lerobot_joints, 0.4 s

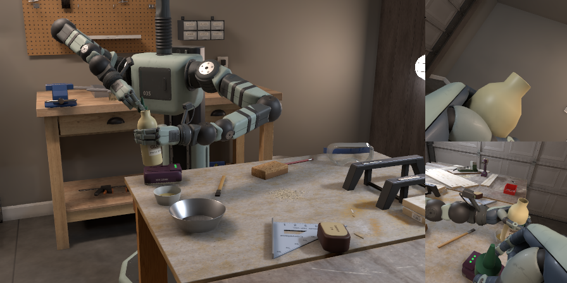R joints 128 16 60 103 10 -14 -7, 431 139 217, -40 50 -77, 78 62 0, 17, tips 14 19 104, 13 57 105, 5 38 53, -9 37 47. L joints 44 68 124 100 -8 -13 -22, 587 226 183, 27 -96 0, -96 -27 -11, 22, tips 12 -13 105, 14 -52 102, 3 -44 104, -11 -48 102. Torso joints 707. Camera 1644 952 495, -88 -41 -26, -42 91 0
{"right_j1.pos": 128.0, "right_j2.pos": 15.5, "right_j3.pos": 60.3, "right_j4.pos": 103.2, "right_j5.pos": 9.8, "right_j6.pos": -13.8, "right_j7.pos": -6.8, "right_grip.pos": 21, "right_thumb_x.pos": 13.6, "right_thumb_y.pos": 18.6, "right_thumb_z.pos": 104.2, "right_index_x.pos": 12.6, "right_index_y.pos": 57.5, "right_index_z.pos": 105.3, "right_middle_x.pos": 5.5, "right_middle_y.pos": 38.1, "right_middle_z.pos": 52.5, "right_ring_x.pos": -9.0, "right_ring_y.pos": 36.6, "right_ring_z.pos": 46.8, "left_j1.pos": 43.7, "left_j2.pos": 67.9, "left_j3.pos": 124.0, "left_j4.pos": 99.6, "left_j5.pos": -7.7, "left_j6.pos": -12.8, "left_j7.pos": -21.8, "left_grip.pos": 27, "left_thumb_x.pos": 12.4, "left_thumb_y.pos": -13.5, "left_thumb_z.pos": 105.1, "left_index_x.pos": 13.6, "left_index_y.pos": -52.0, "left_index_z.pos": 102.3, "left_middle_x.pos": 3.4, "left_middle_y.pos": -44.2, "left_middle_z.pos": 104.2, "left_ring_x.pos": -10.9, "left_ring_y.pos": -47.8, "left_ring_z.pos": 102.4, "t1.pos": 707.1}

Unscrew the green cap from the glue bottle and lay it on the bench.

{"right_j1.pos": 128.0, "right_j2.pos": -0.9, "right_j3.pos": 64.0, "right_j4.pos": 108.6, "right_j5.pos": 19.9, "right_j6.pos": 12.5, "right_j7.pos": 15.0, "right_grip.pos": 1, "right_thumb_x.pos": 15.2, "right_thumb_y.pos": 37.9, "right_thumb_z.pos": 99.1, "right_index_x.pos": 15.7, "right_index_y.pos": 37.1, "right_index_z.pos": 98.5, "right_middle_x.pos": 5.5, "right_middle_y.pos": 38.1, "right_middle_z.pos": 52.4, "right_ring_x.pos": -9.0, "right_ring_y.pos": 36.7, "right_ring_z.pos": 46.9, "left_j1.pos": 41.5, "left_j2.pos": 69.2, "left_j3.pos": 121.2, "left_j4.pos": 99.6, "left_j5.pos": -21.7, "left_j6.pos": 8.0, "left_j7.pos": -27.6, "left_grip.pos": 9, "left_thumb_x.pos": 13.4, "left_thumb_y.pos": -52.0, "left_thumb_z.pos": 95.1, "left_index_x.pos": 17.1, "left_index_y.pos": -32.3, "left_index_z.pos": 95.2, "left_middle_x.pos": 4.3, "left_middle_y.pos": -38.0, "left_middle_z.pos": 101.2, "left_ring_x.pos": -10.3, "left_ring_y.pos": -43.5, "left_ring_z.pos": 101.2, "t1.pos": 706.7}
